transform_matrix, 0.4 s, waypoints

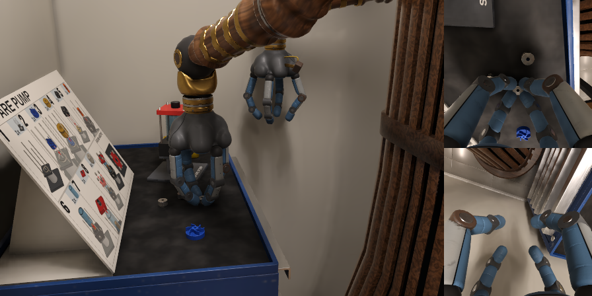R 203 -331 104, 0 0 -100, 89 -45 0, 66, tips 0 -43 179, 42 0 179, 0 42 179, -42 0 179. L 436 1 20, -1 0 -100, -87 -49 0, 13, tips 0 16 179, 16 0 179, 0 -17 179, -17 0 178. Base. Camera 490 804 382, -11 -94 -31, -99 13 -2
right matrix: 0.451 0.893 -0.002 0.203 0.893 -0.451 0.000 -0.331 -0.001 -0.002 -1.000 0.104; gripper: 0.066; thumb: 0.000 -0.043 0.179; index: 0.042 0.000 0.179; middle: 0.000 0.042 0.179; ring: -0.042 0.000 0.179
left matrix: 0.489 -0.872 -0.006 0.436 -0.872 -0.489 0.002 0.001 -0.004 0.004 -1.000 0.020; gripper: 0.013; thumb: 0.000 0.016 0.179; index: 0.016 0.000 0.179; middle: 0.000 -0.017 0.179; ring: -0.017 0.000 0.178
base: 0.000 0.000 0.000

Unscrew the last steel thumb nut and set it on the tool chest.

right matrix: 0.451 0.893 -0.002 0.203 0.893 -0.451 0.000 -0.332 -0.001 -0.002 -1.000 0.104; index: 0.043 0.000 0.179; middle: 0.000 0.043 0.179; ring: -0.043 0.000 0.179
left matrix: 0.489 -0.872 -0.003 0.437 -0.872 -0.489 0.000 0.001 -0.001 0.002 -1.000 0.020; gripper: 0.019; thumb: 0.000 0.020 0.179; index: 0.020 0.000 0.180; middle: 0.000 -0.020 0.179; ring: -0.020 0.000 0.178
